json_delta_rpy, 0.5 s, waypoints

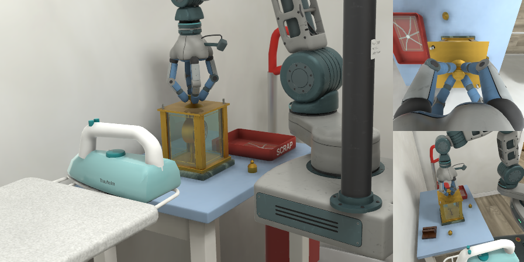R 549 -65 201, -1 0 -100, 60 80 0, 23, tips 0 -20 157, 21 0 158, 0 21 156, -21 0 157. Base. Camera -613 1124 560, 67 -69 -26, -72 -69 -4

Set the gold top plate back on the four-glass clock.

{"arm": {"position": {"x": 0.0, "y": 0.0, "z": -1.0}, "rotation": {"roll": 0.0, "pitch": -0.1, "yaw": 0.0}, "grip": 0.31, "thumb": {"thumb_x": 0.0, "thumb_y": -14.1, "thumb_z": 0.2}, "index": {"index_x": 14.9, "index_y": 0.0, "index_z": -0.7}, "middle": {"middle_x": 0.0, "middle_y": 13.3, "middle_z": 0.3}, "ring": {"ring_x": -13.6, "ring_y": 0.0, "ring_z": 0.3}}}
